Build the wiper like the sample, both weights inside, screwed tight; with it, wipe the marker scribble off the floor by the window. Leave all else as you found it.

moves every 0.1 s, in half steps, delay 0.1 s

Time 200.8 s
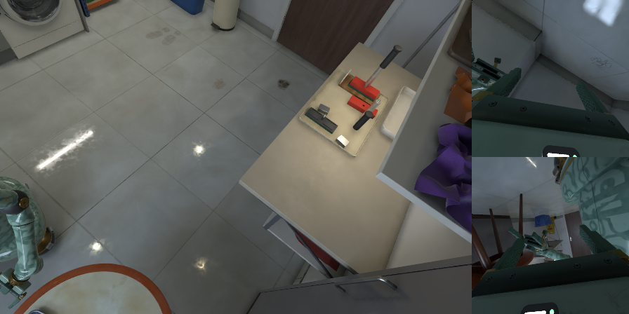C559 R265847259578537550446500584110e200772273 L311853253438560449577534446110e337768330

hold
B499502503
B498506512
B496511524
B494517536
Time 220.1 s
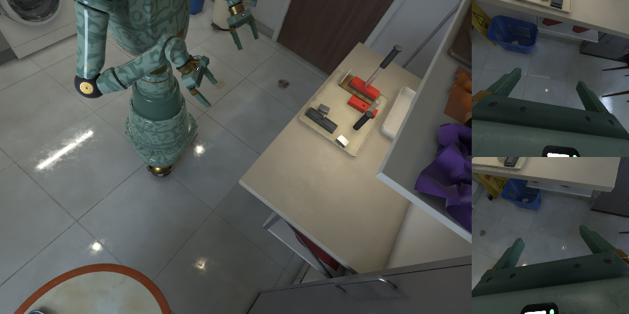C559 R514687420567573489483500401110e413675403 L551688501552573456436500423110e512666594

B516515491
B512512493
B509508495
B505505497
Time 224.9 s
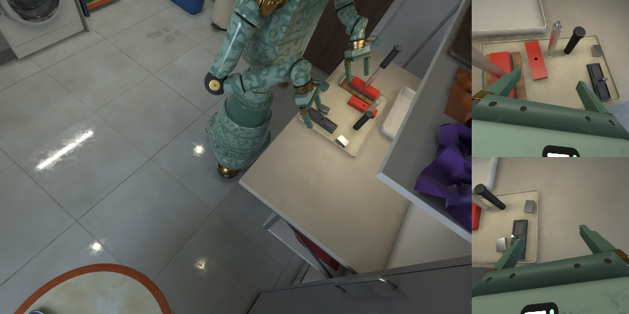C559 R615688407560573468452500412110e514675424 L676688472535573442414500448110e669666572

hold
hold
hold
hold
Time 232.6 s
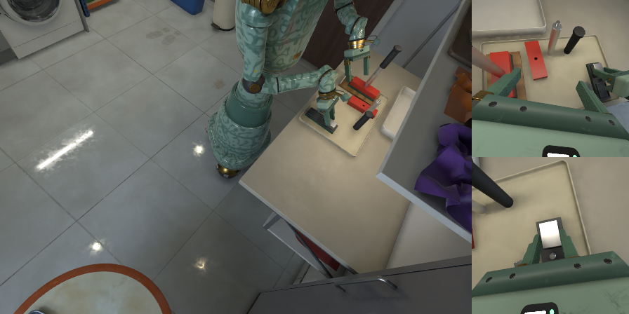C559 R648714425546581464439500421036e552684440 L676688472535573442414500448110e669666572

hold
hold
R497482505
R499452515500496500500e508500506
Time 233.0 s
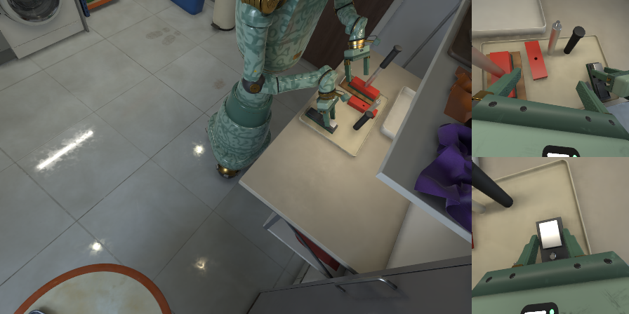C559 R648714425546581464439500421048e552684440 L676688472535573442414500448110e669666572

R499436536500488500500
R498438560500480500500
R497464573500478500500
R499500574502478501500
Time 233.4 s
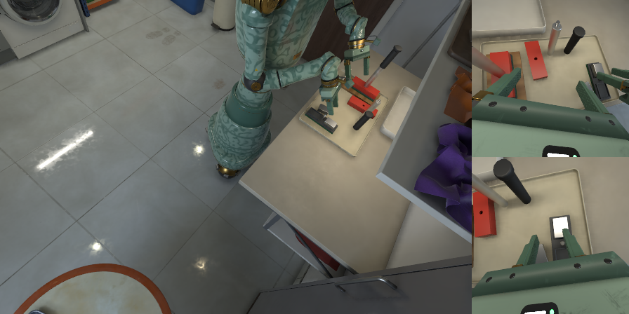C559 R648701435550581469447500415048e554685444 L676688472535573442414500448110e669666572

R498522560502482501497
R497522539500488500500
R499514522500492500500
R499508511
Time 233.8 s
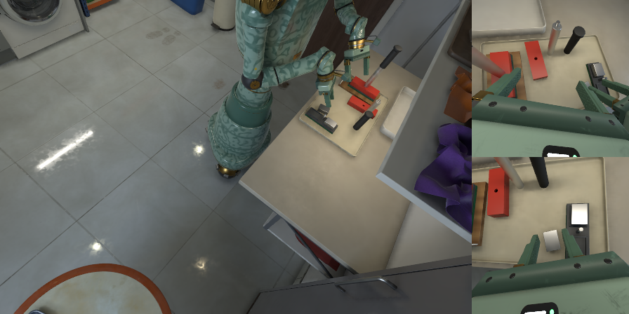C559 R647705446553581475458500409045e552685446 L676688472535573442414500448110e669666572

R500502504
hold
hold
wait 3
R500528500e492498482
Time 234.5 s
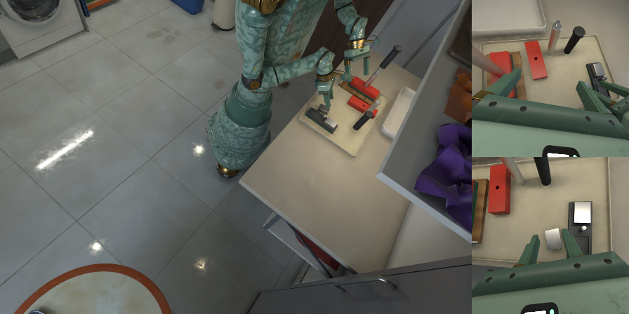C559 R647706447553582476458500409045e551685446 L676688472535573442414500448110e669666572

R500554500501500498500
R498552499
R498534499
R497518501
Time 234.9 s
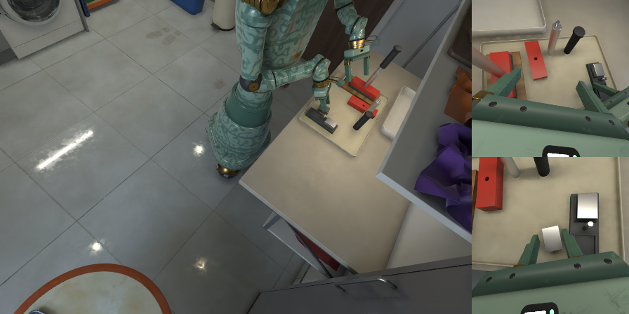C559 R647715447553581476458501409045e549685443 L676688472535573442414500448110e669666572

R499506502
R500502500
R500500500500500500460
R500500500500500500460
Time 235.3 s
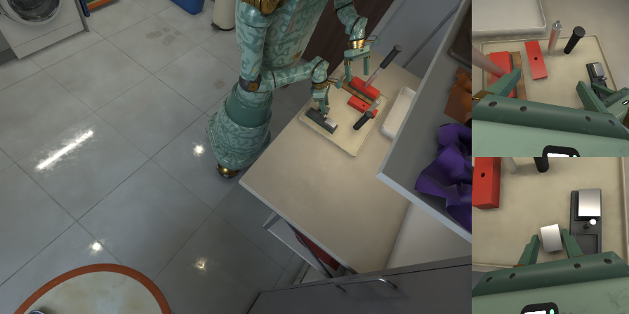C559 R647716447553581476458501409045e549685442 L676688472535573442414500448110e669666572

R499502502500500500460
hold
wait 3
R493468496501504498500
R483432489503508495500
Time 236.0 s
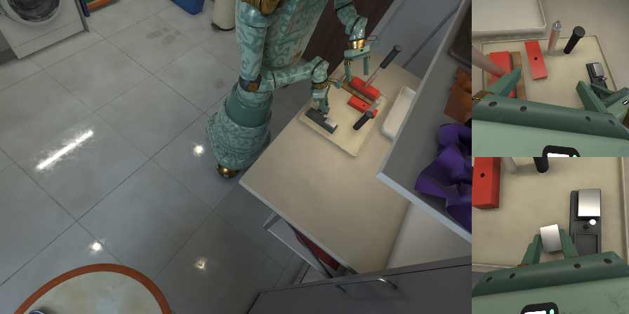C559 R647716447553581476458501409035e549685442 L676688472535573442414500448110e669666572

R474412477503516490500e486504518
R462420469505524487500e476506519
R453462461503526486500e454504505
R451506460502524488500e439500488
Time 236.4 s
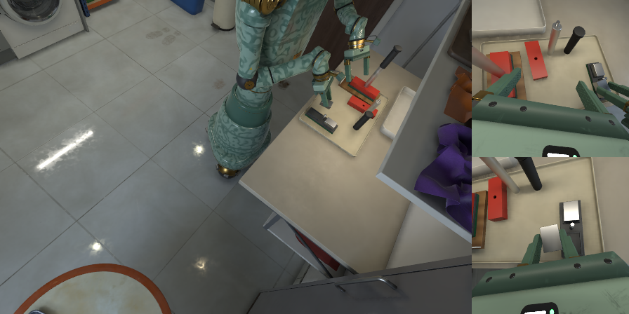C559 R642701442556579473449507414035e545686446 L676688472535573442414500448110e669666572

R465524472502516492500
R482524486500508496500
R494516494
hold
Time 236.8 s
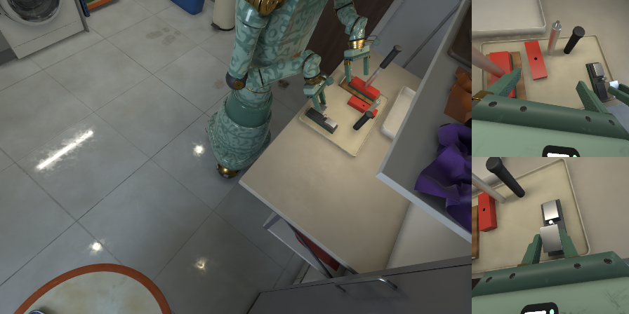C559 R634705436557575467439511421035e535686444 L676688472535573442414500448110e669666572

hold
hold
R499498502501500498500
hold
hold
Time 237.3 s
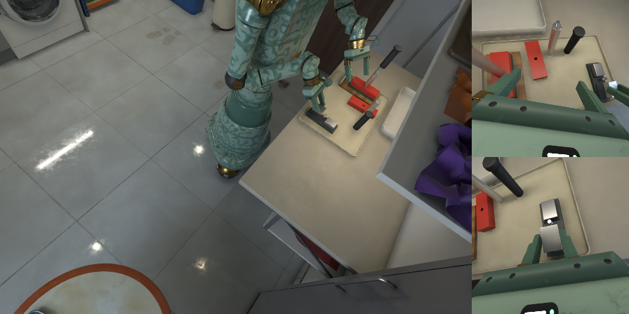C559 R634706436557575467439512422035e534686443 L676688472535573442414500448110e669666572

hold
R500506500
R500514500
R500516500500502500500
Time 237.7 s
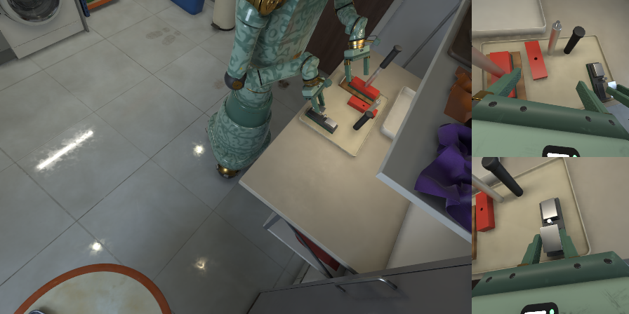C559 R634707436557575467439512422035e534686443 L676688472535573442414500448110e669666572

R500514500
R499514502
R499512502
R499510502
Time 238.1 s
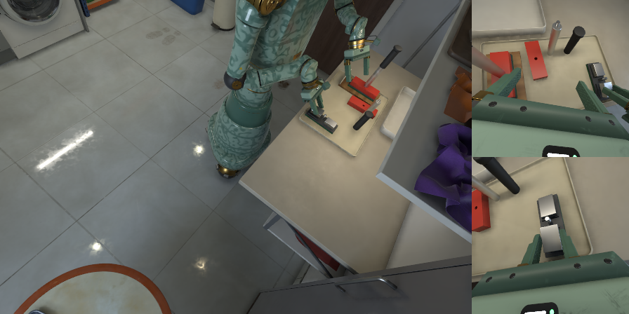C559 R634710436557575467438512422035e534686443 L676688472535573442414500448110e669666572

R497508501
R494504499499500502500
R494502499497500505500
R496504500497500514500
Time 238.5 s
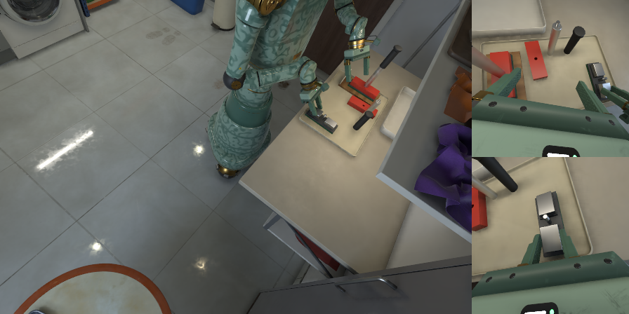C559 R634712436556576466438511422035e533686443 L676688472535573442414500448110e669666572

R499506502497500519500
R502504501497500514500
R502504501498500508500
hold
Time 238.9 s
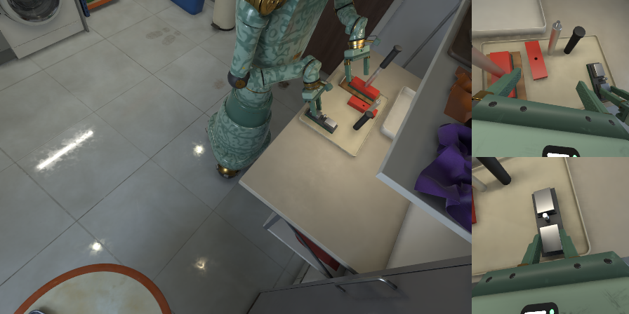C559 R634713436547581465438502422035e537686446 L676688472535573442414500448110e669666572

R500502500499500502500
hold
hold
hold
R500502500500500500512 L511516492502490501460
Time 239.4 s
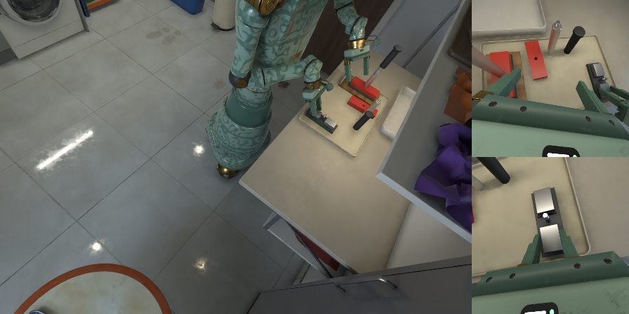C559 R634714436546581464438501422035e539686447 L676688472535573442414500448110e669666572

R499498497 L524532485503478504460
R490478488e496498491 L532540483504472505478
R478458477500498500532 L534544484504470505500
R460462461500494500500 L532546483504470505500
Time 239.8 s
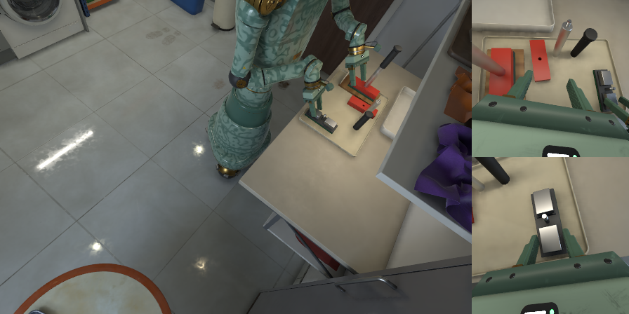C559 R633712435546581464438501422047e538686446 L681693469541575448422499437068e665671567

R444476443500490500500 L530544482505470503500
R438484433500490500500e429478437 L529540484505474503500
R436486432500490500500e427470432 L524534485504478502500
R437486435499490502500e426460436 L516524491502484501500
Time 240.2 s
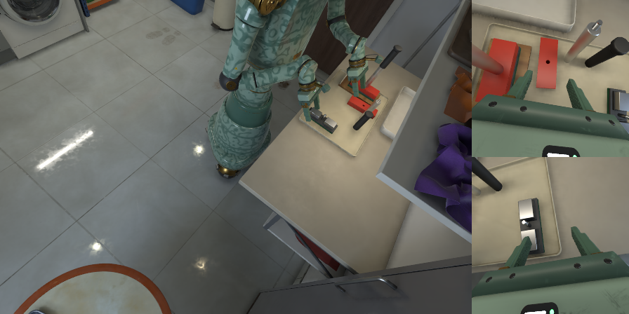C559 R622706424548581467443501418079e527684437 L688703466549578461437500422068e660677557

R436486437499492502500e425452437 L510514494502490501500
R443486440500492500500 L505506498500494500500
R450488449500492500500 L503502499
R465492463
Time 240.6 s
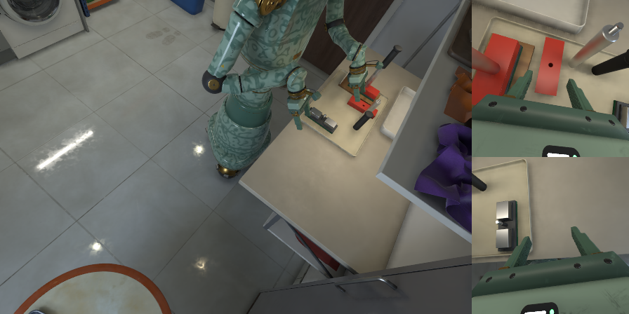C559 R609703410550581470448501414079e511673423 L690707464551579466445500417068e658678553

R478496477500498500500
R488498489499498502500
R494498494 L500500500
R498498499500500500500
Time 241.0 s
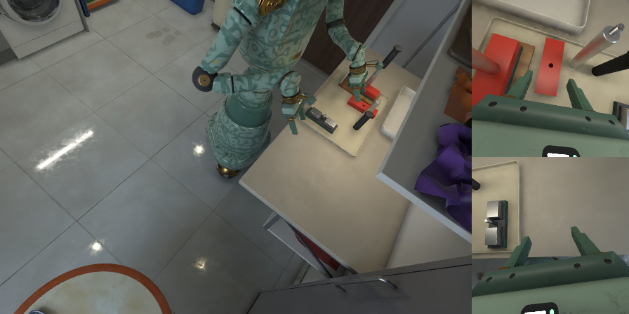C559 R603702404551581472451500413079e504667418 L690707464551579466445500417068e658678553

hold
hold
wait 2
L501528503499498502500
R500500500 L501554503
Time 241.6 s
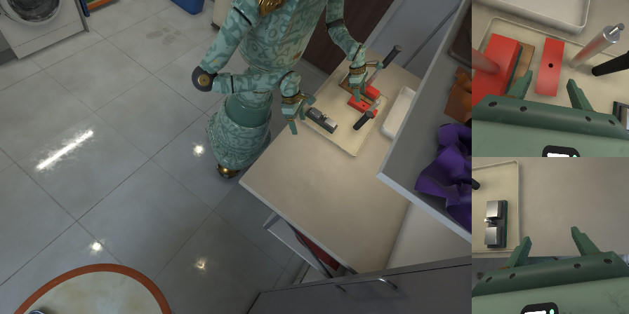C559 R603701404551581472451500413079e504667418 L690707464551579466445500417068e659678553

L501550503
L499532502
L499518502e504496502
L499508502e506496501
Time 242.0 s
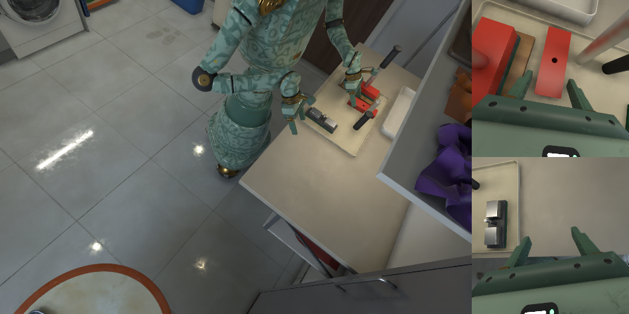C559 R603702404551581472451500413079e504667418 L691717464551579466446500416068e658679554

hold
L500500500500500500460
L500500500500500500460
L498502499500500500460
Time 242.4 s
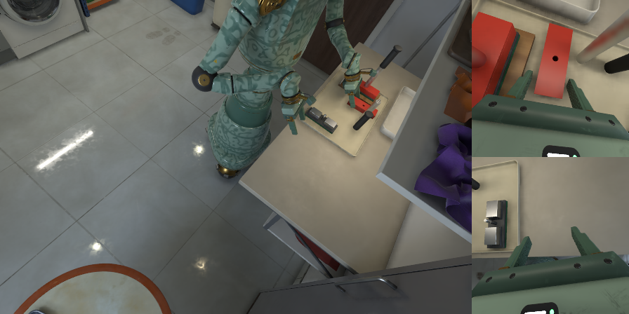C559 R603702404551581472451500413079e504667418 L691718465551579467446500416067e658678555

L500500500502500501490
L500502500502500501490
L500502500500500500490
hold
